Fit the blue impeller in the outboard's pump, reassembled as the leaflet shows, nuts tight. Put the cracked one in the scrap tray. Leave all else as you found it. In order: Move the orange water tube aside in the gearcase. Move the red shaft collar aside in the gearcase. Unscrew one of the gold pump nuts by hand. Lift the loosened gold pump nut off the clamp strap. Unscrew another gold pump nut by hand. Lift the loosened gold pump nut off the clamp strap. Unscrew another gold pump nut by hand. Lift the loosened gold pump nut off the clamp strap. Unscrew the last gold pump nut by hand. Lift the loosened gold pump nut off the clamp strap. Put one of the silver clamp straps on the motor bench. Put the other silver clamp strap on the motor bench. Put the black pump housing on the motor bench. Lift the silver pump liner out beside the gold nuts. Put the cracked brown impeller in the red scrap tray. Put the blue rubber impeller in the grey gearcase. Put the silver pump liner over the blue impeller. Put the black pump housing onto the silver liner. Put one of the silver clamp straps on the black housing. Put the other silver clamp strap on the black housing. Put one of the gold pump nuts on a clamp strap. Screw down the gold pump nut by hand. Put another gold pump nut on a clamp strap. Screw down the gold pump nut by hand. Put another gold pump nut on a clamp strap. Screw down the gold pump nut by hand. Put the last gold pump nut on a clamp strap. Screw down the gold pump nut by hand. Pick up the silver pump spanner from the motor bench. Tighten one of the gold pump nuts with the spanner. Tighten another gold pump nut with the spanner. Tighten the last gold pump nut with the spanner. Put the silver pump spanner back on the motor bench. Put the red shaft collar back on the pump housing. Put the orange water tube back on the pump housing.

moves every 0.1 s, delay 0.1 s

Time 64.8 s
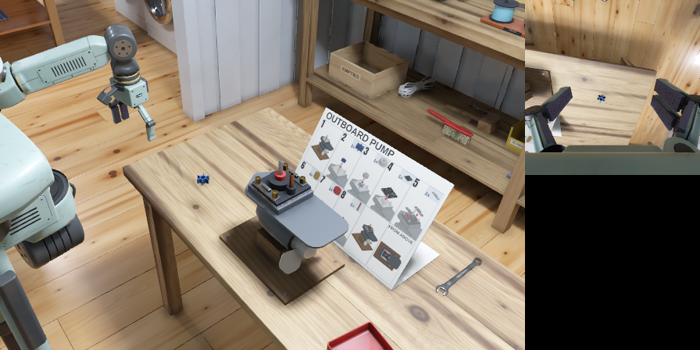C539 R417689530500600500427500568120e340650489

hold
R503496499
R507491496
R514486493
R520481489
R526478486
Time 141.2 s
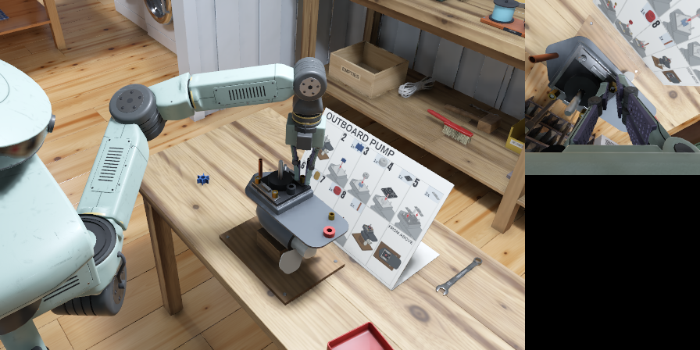C539 R525686482500600500600500497012e436643476

R501500500500441500500e500500500
R501500500500441500500
R501500500500446500510
R501500500500470500507
R500500500500497500500
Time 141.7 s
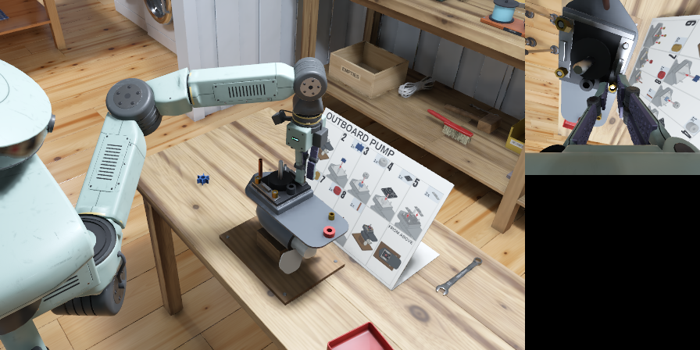C539 R525687482500600500554500584018e436638474

R499500500500526500500
R499500500500548500500
R500500500500558500500
R500500500501559500500
R500500500501558500500
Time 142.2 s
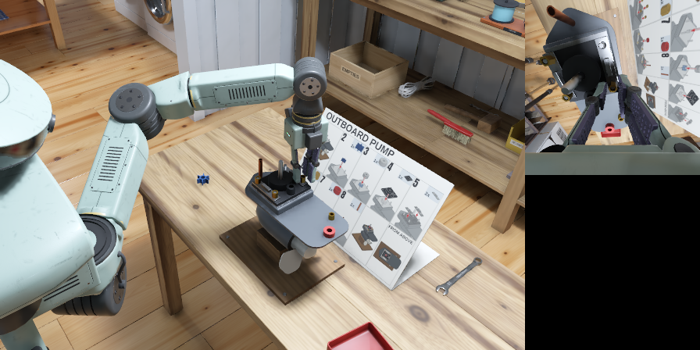C539 R525686482500600500595500531019e436642475

R500500500500559500500
R500501500500559500500e504518506
R500501501500558500500
R500500500500559500500
R501500500500555500489e501498499
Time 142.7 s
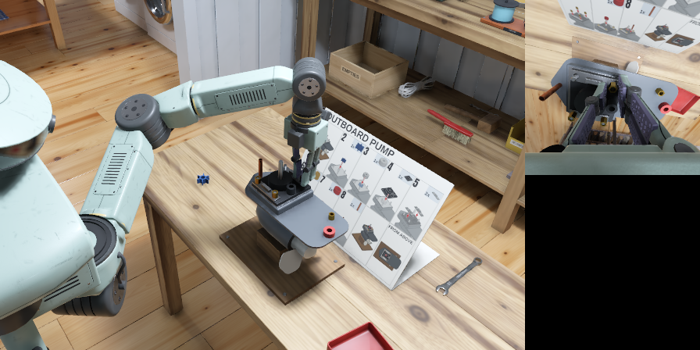C539 R525687482500600500570500428019e438650478

R501500500500530500500
R500500500500502500500
R500500500500474500500
R500500500500452500500
R500500500500443500500
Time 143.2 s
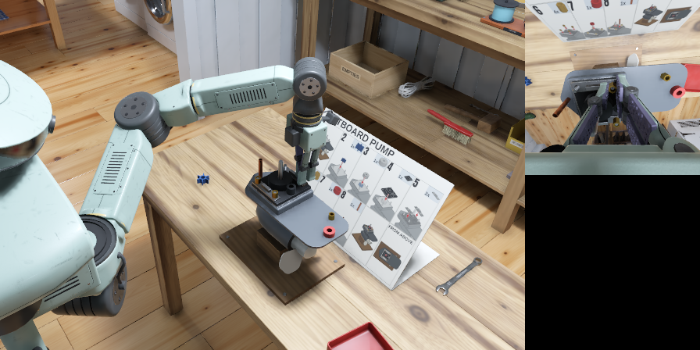C539 R525686482500600500553500415012e438648478

R500500500500440500500
R500500500500442500500
R500500499500442500500
R500500499500441500500e500495498
R500500500500441500500
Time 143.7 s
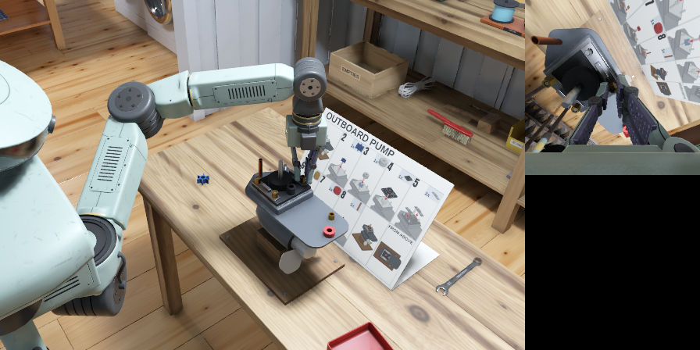C539 R525686482500600500598500519012e436641475

R500499500499441500500e501502501
R500498499500444500500
R501499500500466500500e501498499
R501499500500488500500
R500500500
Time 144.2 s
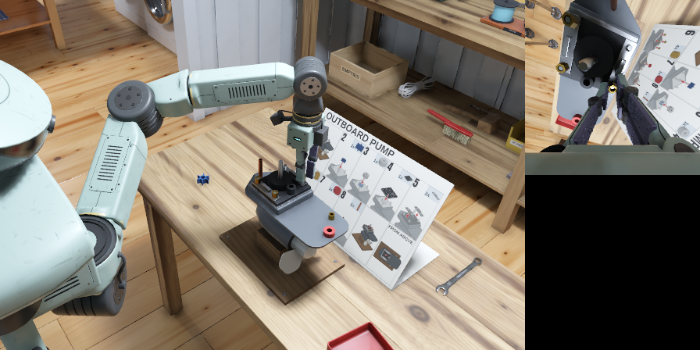C539 R525686482500600500550500587012e436640474

hold
R500498500
R500491500
R500483499500503500500
R500483494500515500500
R500488487500528500500
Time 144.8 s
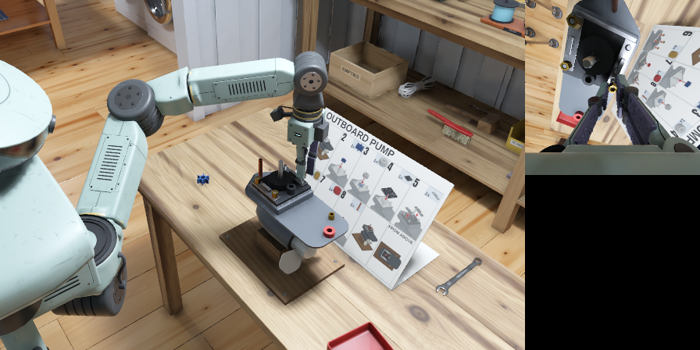C539 R525683481500600500550500587012e436638473

R501493479500539500500
R500498473500546500500
R500502471500549501500
R500505470500551501500e507515506
R500508470500552500500
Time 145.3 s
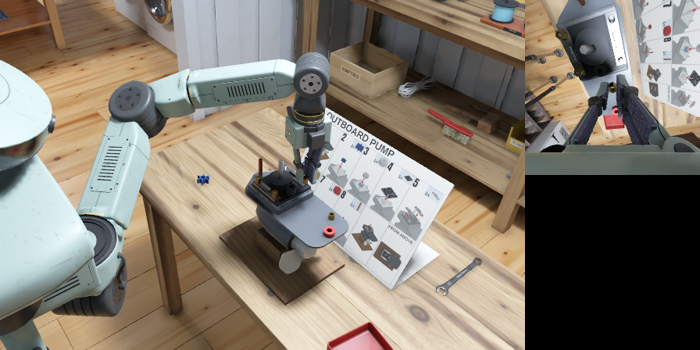C539 R525679471500600500592500538012e438640474

R501511471499553500500
R500513472499552501500
R500516473500552500500e507512503
R501517478500548500500e502507502
R500519482499545500500e504511503
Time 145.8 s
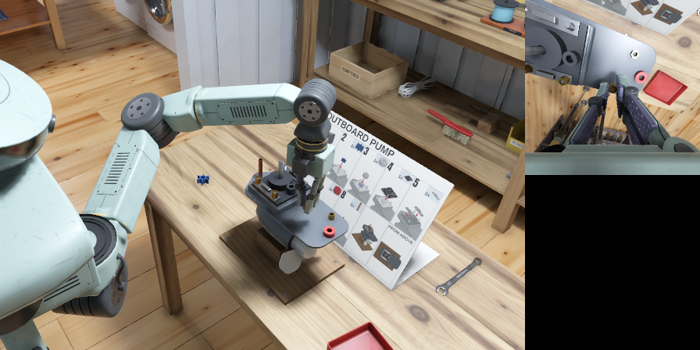C539 R525685454500600501577500437012e442649477

R500518489499536500500e502510503
R500517494500528500500e498501501
R500514498500515500500e497498500
R500510499e497501501
R500506501e498502501
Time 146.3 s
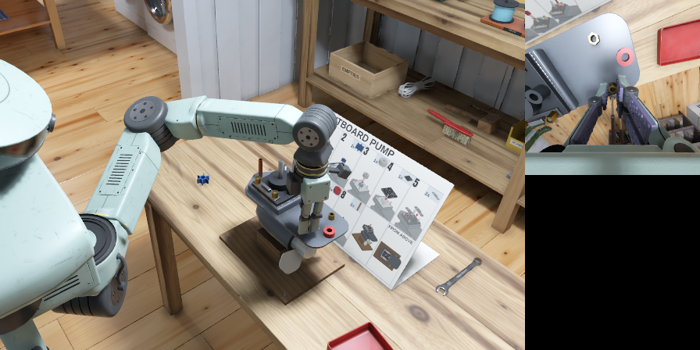C539 R525694448500600500529500404012e442651478

R500502501500500500500
hold
hold
R500500500500500500510
R500500500500500500508
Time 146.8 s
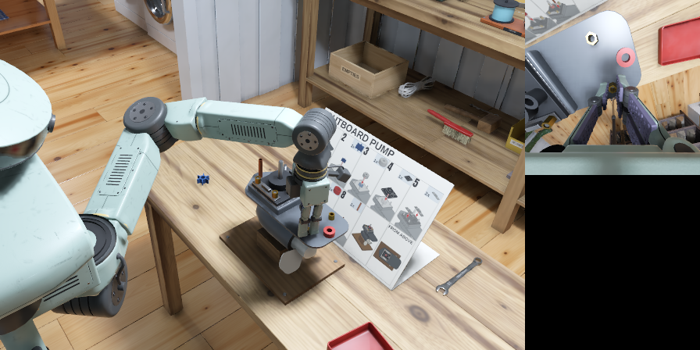C539 R525696449500600500527500404012e442652478

hold
hold
hold
hold
R500491500
R500483501500502500500
